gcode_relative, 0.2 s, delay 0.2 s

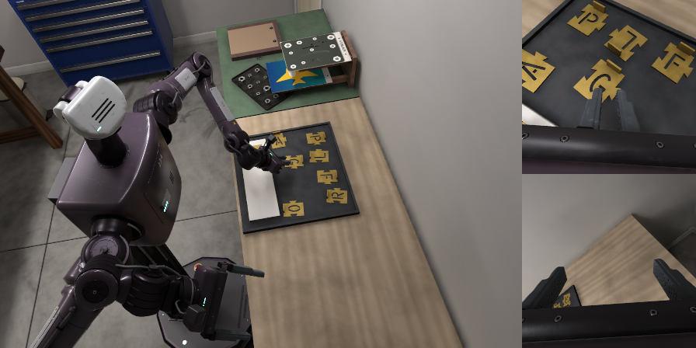R 404 -309 1432, 79 11 -60, -20 -88 -42, 110. L 416 375 976, 55 46 -70, 64 -77 0, 16. Base. Camera 524 -518 2194, -13 56 -82, 99 8 -10

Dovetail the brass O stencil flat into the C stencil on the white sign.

T1 G91 G1 X-0.5 Y0.3 Z0.2
T2 G91 G1 X8.2 Y-14.5 Z-0.5 A-0.2 B0.5 C-13.2 S16.4
